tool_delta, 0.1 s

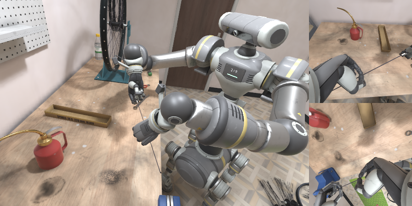R -22 331 510, 34 24 -91, -9 97 23, 0, tips 14 31 90, 16 45 92, 6 37 57, -8 35 51, -18 34 45. L 23 368 398, 20 74 64, 86 -45 25, 0, tips 15 -33 90, 16 -43 92, 6 -37 57, -8 -34 51, -18 -34 47. Camera 1413, 7 54 84, 99 -13 0

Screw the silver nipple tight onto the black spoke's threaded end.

R500500500500500500500t500500500i500501500m500500500r500499499l500500500 L501500500t500498499i500502499m500500500r500500500l500500500
